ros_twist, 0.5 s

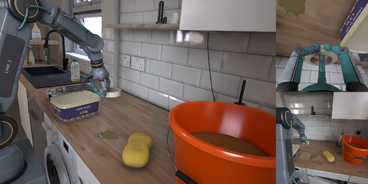R 530 123 164, 25 8 -96, 20 97 13, 15, tips 0 -14 145, 12 7 145, -17 9 147. Camera 71 -705 461, 61 73 -29, 78 -63 5

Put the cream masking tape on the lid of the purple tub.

twist: {linear: {x: -0.142, y: 0.171, z: -0.016}, angular: {x: 0.01, y: -0.02, z: 0.39}}
gripper: {position: 0.000}
thumb: {thumb_x: -0.002, thumb_y: -0.004, thumb_z: 0.002}
index: {index_x: 0.003, index_y: 0.002, index_z: 0.001}
middle: {middle_x: 0.001, middle_y: -0.003, middle_z: -0.001}
